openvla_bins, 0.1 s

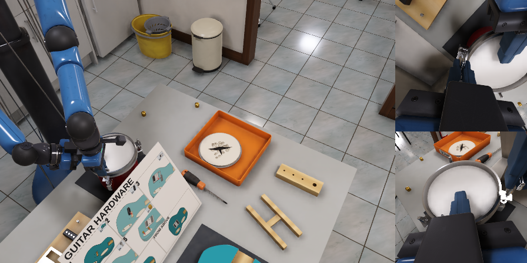R -339 79 1165, 87 4 48, 30 74 -61, 0. L -305 125 1089, 3 62 78, -4 -78 63, 8. Base. Camera 1100, -3 -63 -78

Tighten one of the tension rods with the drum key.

128 128 128 128 128 128 1 128 128 128 129 156 162 1 128 128 128
